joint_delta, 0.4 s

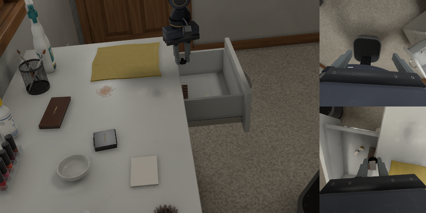R joints 65 40 10 77 -23 48 -105, 319 -641 828, 0 0 -100, 86 -51 0, 24. L joints -42 36 5 92 -18 68 56, 371 -71 1051, 0 0 -100, 0 -100 0, 110. Torso joints 536. Camera 1157 100 1473, -55 -58 -60, -67 73 -9

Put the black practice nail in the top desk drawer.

R626469513577521435388495 L500500500499500500500500
